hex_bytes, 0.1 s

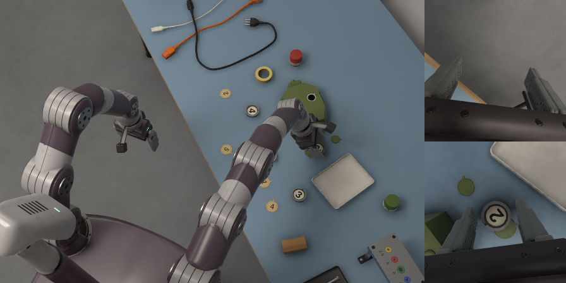R 196 1664 748, 43 90 -9, -15 -3 -99, 59. L -345 1568 744, 0 100 0, -92 0 40, 94. Camera 1692, -7 90 42, 100 8 0

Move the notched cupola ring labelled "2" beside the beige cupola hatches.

8038028178008008005F5800800800800800800000
